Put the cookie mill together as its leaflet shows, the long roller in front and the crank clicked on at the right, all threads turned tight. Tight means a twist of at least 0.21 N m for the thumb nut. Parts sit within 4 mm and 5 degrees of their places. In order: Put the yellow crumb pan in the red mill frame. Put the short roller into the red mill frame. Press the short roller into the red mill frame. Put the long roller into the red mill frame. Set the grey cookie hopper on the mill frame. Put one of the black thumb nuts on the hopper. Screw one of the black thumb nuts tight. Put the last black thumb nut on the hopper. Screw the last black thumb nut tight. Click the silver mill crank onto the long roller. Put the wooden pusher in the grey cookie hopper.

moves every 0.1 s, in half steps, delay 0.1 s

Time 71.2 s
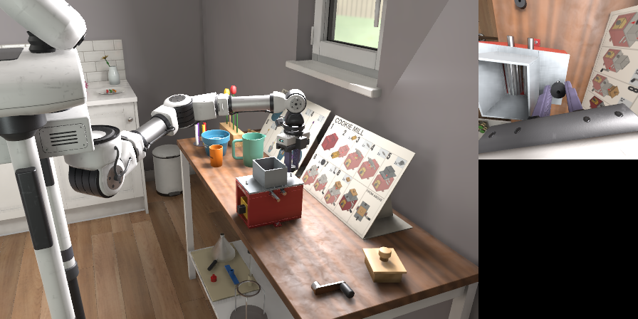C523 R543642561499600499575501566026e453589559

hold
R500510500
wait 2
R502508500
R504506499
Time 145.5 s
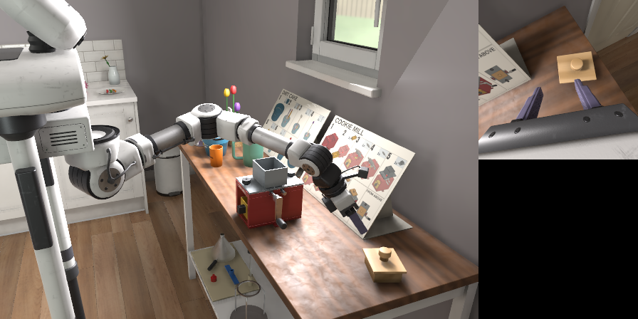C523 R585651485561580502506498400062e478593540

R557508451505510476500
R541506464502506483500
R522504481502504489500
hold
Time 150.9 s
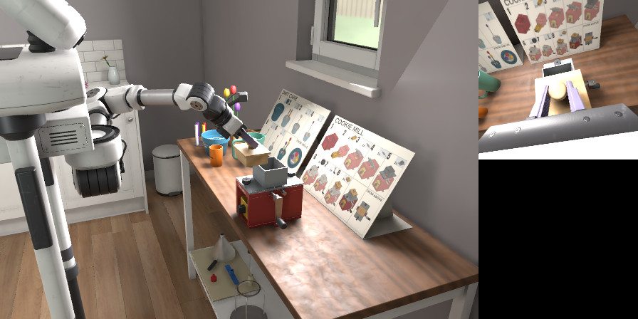C523 R511613548566571525536500407031e388585565

hold
R521500510500500498500
R541500518
R554502521502500498500
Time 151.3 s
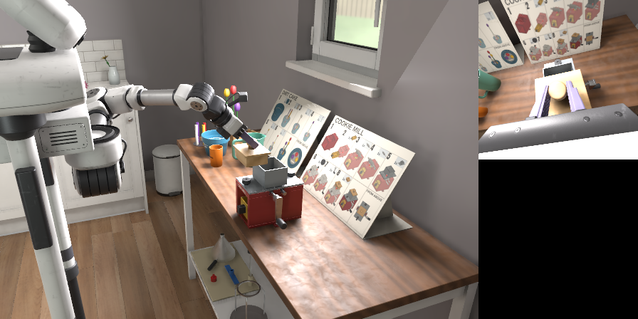C523 R514613549566570525536500407031e391585566

R554504521502502498500
R547506518502502498500
R538510514
R520514508
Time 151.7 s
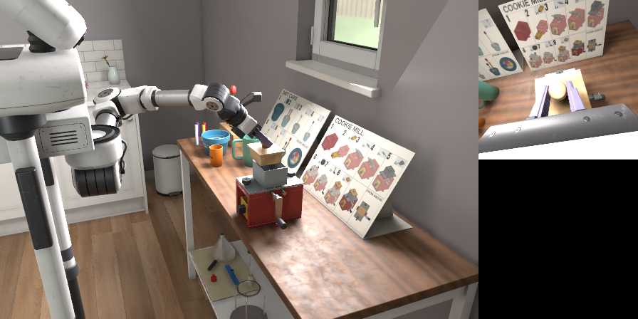C523 R525614554567570525535500406031e400586567

R507516503500500498500
R500516500
R498516500
R500510500
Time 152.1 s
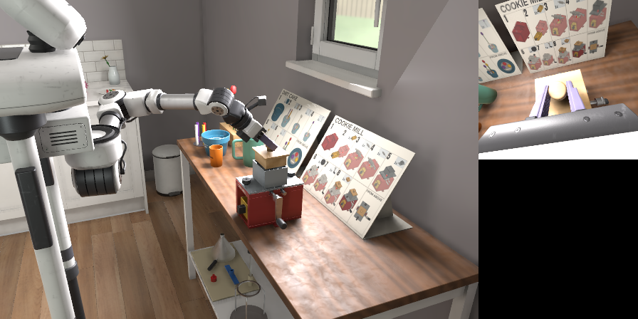C523 R526618554568569525535500406031e400588568

hold
hold
R504504499
R508504498
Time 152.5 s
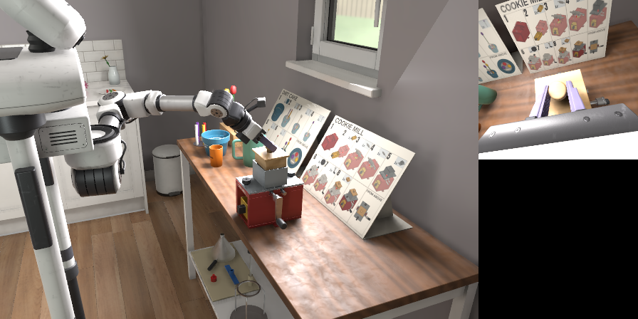C523 R526618554568568525535500406031e400588568

R507504494
R498504492
R494504493
R493504495
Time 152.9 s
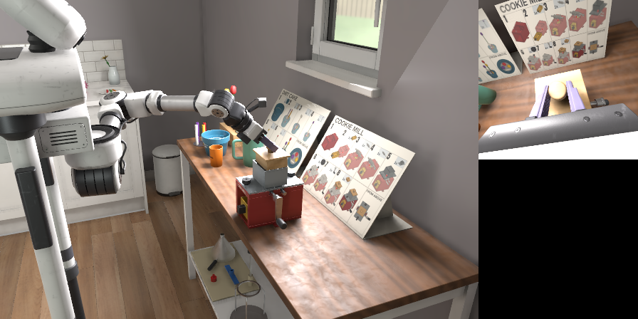C523 R527618554568568525535500406031e401588568

R491502498
R492502502
R495502505
R498500509
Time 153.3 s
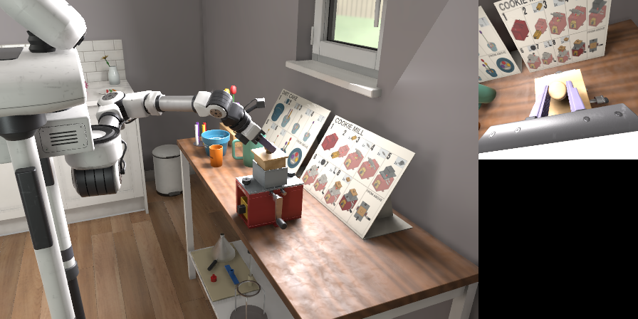C523 R525619554568569525535500406031e400589568

R500498508
R502498510
R506498509
R508498507
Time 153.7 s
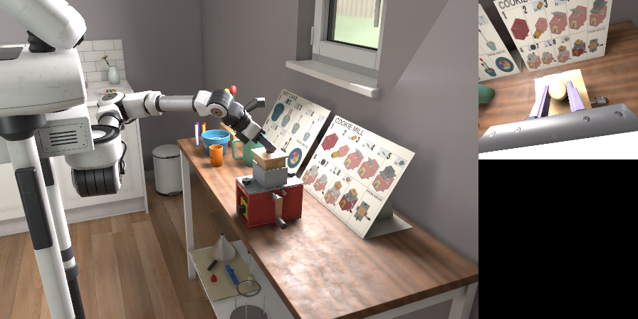C523 R526619555568569524535498406031e400589568

R507498503
R508498500
R507498496
R505498495
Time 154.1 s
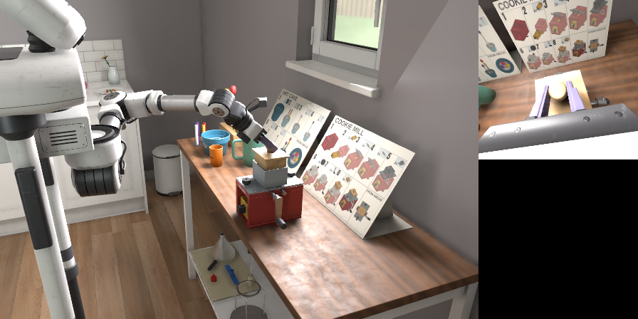C523 R527619555567570524535500406031e401588568

R500498492
R496498493
R495498497
R496498501
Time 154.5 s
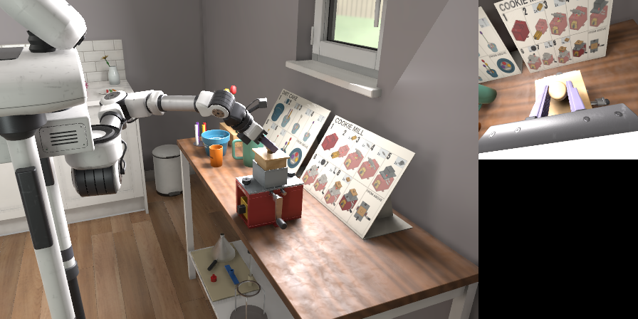C523 R527619554568569525535500406031e401588568

R497500503
R498502502
hold
hold
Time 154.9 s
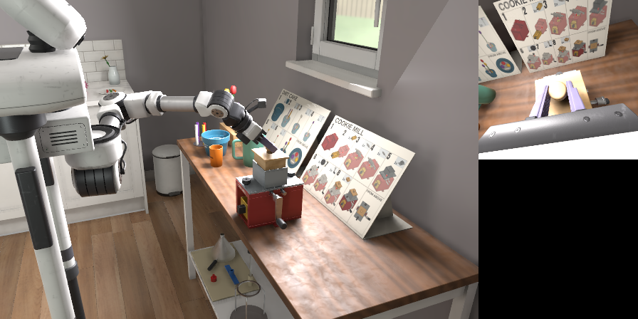C523 R526619554568569525535500406031e401589568

hold
R500508500e500494498
R500518500e498502500
R498524500
R500524502
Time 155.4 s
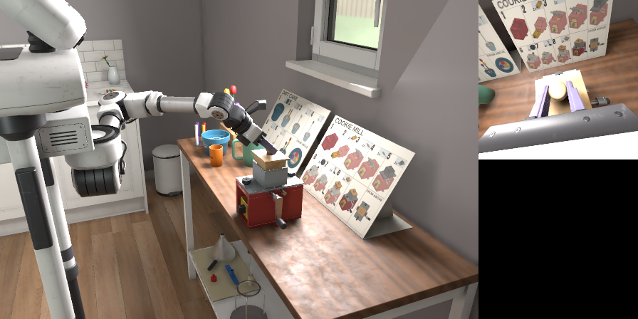C523 R526622554568569525535500406031e400589568

R500524502
R500522500
hold
R500502500
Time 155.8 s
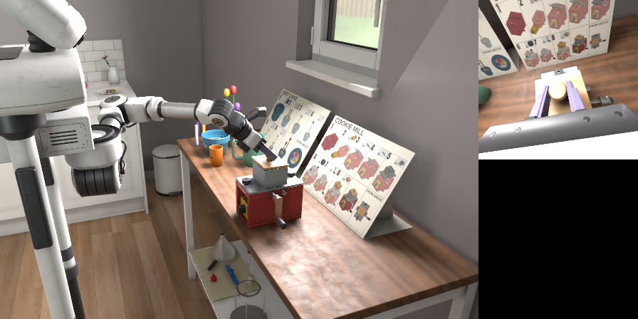C523 R527626554568569525535500406031e400592569

hold
hold
R500502500498500500525
hold
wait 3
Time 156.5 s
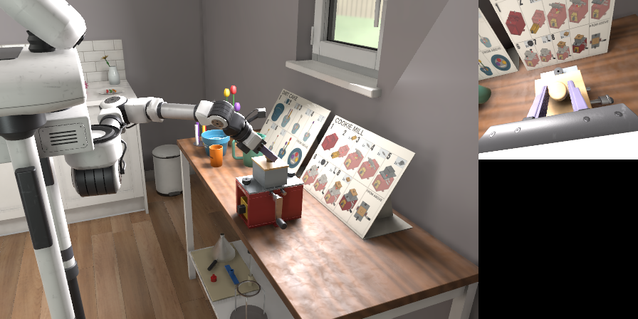C523 R527627554568569525535500406051e400592569

R500500500
hold
hold
R500478500
R498454500
